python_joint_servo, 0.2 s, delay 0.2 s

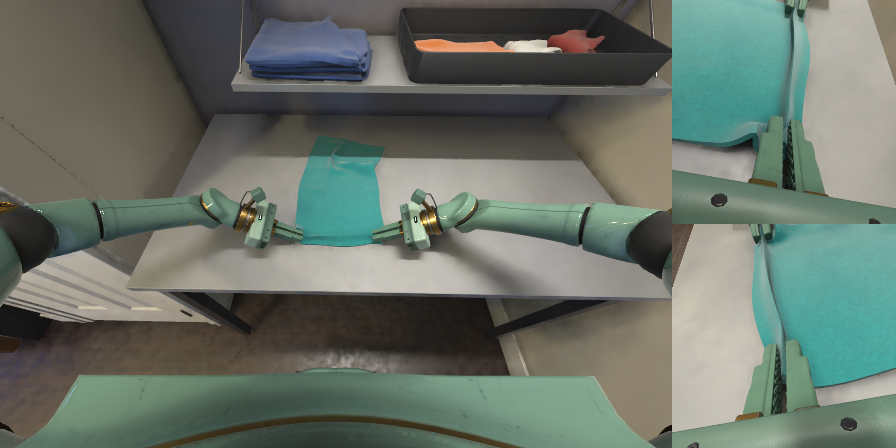R joints 70 43 -106 80 -33 41 -120, 467 -109 18, 3 85 -52, 100 -3 1, 6. L joints 71 40 -106 77 -35 46 -120, 465 102 18, -3 -85 -52, -100 3 1, 5. Torso joints 339. Base. Head 0 56. Camera 135 0 564, 56 0 -83, 0 -100 0
right.servo_j([1.223, 0.742, -1.841, 1.398, -0.576, 0.717, -2.088])
right.gripper.move(0.006)
left.servo_j([1.231, 0.704, -1.844, 1.352, -0.614, 0.797, -2.095])
left.gripper.move(0.005)
torso.move(0.339)
base.move(0.000, 0.000, 0.000)
head.move(0.002, 0.979)

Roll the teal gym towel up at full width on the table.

right.servo_j([1.221, 0.738, -1.843, 1.390, -0.581, 0.711, -2.091])
right.gripper.move(0.000)
left.servo_j([1.232, 0.697, -1.848, 1.338, -0.618, 0.800, -2.094])
left.gripper.move(0.000)
base.move(0.000, 0.000, 0.001)
head.move(0.004, 0.979)
